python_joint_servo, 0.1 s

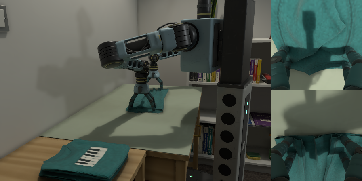R joints 68 53 -86 93 -104 76 15, 489 -266 19, 1 1 -100, -90 -44 -1, 98, tips 18 -57 132, 19 57 131, -19 58 131, -19 -56 132. L joints 77 42 -106 123 -113 75 -74, 336 110 18, 0 0 -100, -93 -36 0, 112, tips 19 66 130, 19 -67 131, -19 -67 131, -19 66 131. Torso joints 617. Base. Camera -332 1096 413, 56 -79 -25, -82 -58 -3
right.servo_j([1.186, 0.929, -1.508, 1.618, -1.818, 1.323, 0.255])
right.gripper.move(0.098)
right.move_thumb(0.018, -0.057, 0.132)
right.move_index(0.019, 0.057, 0.131)
right.move_middle(-0.019, 0.058, 0.131)
right.move_ring(-0.019, -0.056, 0.132)
left.servo_j([1.343, 0.733, -1.853, 2.148, -1.964, 1.308, -1.283])
left.gripper.move(0.112)
left.move_thumb(0.019, 0.066, 0.130)
left.move_index(0.019, -0.067, 0.131)
left.move_middle(-0.019, -0.067, 0.131)
left.move_ring(-0.019, 0.066, 0.131)
torso.move(0.617)
base.move(0.000, 0.000, 0.000)

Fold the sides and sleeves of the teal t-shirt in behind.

right.servo_j([1.199, 0.859, -1.512, 1.561, -1.822, 1.327, 0.164])
right.gripper.move(0.096)
right.move_thumb(0.018, -0.056, 0.132)
right.move_index(0.019, 0.055, 0.131)
right.move_middle(-0.019, 0.057, 0.131)
left.servo_j([1.318, 0.745, -1.858, 2.221, -2.002, 1.332, -1.116])
left.move_index(0.019, -0.065, 0.132)
left.move_middle(-0.019, -0.066, 0.131)
